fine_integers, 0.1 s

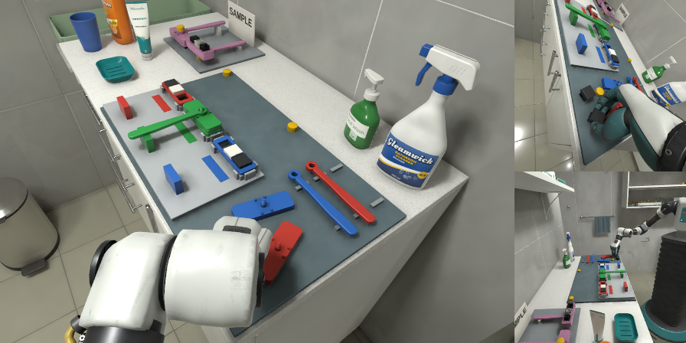R 428 -388 40, 0 0 -100, 97 25 0, 23, tips 16 29 124, 23 67 125, 5 66 125, -10 40 60, -21 40 54. Base. Camera 223 -492 485, 66 22 -71, 36 -93 4
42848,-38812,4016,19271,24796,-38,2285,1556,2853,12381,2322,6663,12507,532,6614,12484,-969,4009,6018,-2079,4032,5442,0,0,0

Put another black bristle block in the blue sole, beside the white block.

42847,-38810,4020,19269,24797,-34,843,1853,5934,11089,2124,4896,11935,508,4959,11796,-969,4109,5718,-2079,4032,5242,0,-10,-1
